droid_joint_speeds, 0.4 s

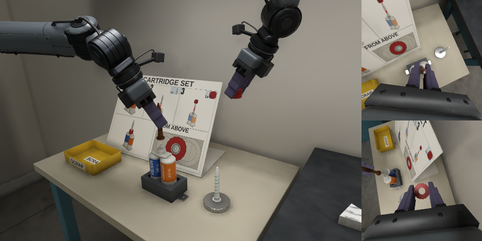R joints 78 26 -109 65 -41 21 -130, 591 -104 1064, 4 50 -86, 100 -8 0, 35. L joints 21 27 -60 105 -35 -61 -111, 411 15 1010, 41 -25 -88, -53 -85 0, 14. Torso joints 678. Base. Camera -12 -398 1234, 73 59 -36, 62 -79 -4

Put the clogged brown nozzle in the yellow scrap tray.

[0.00, 0.00, 0.00, 0.00, 0.00, 0.00, 0.00, 1.00, -0.02, 0.03, 0.01, 0.03, 0.01, -0.01, 0.03, 1.00, 0.000, 0.000, 0.000, 0.000]
